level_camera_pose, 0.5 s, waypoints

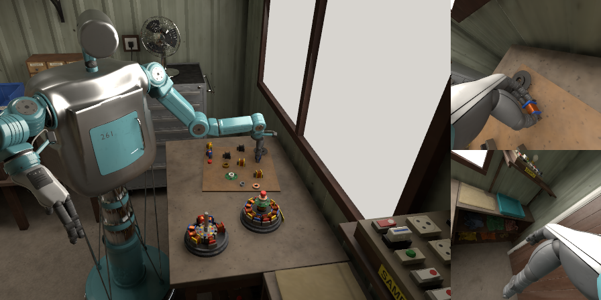R -344 523 513, 0 100 0, 79 0 -62, 96, tips 15 -12 123, 21 106 124, 4 106 125. L 191 916 1391, -4 97 -25, -16 -26 -95, 29, tips 15 -26 124, 24 -70 125, 6 -70 125. Base. Camera 960, 1 54 84, 100 -2 0
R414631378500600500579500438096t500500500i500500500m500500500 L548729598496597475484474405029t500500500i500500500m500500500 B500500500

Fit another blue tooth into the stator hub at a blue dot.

L543717584492597476468474409014t501487497i499508499m500508498
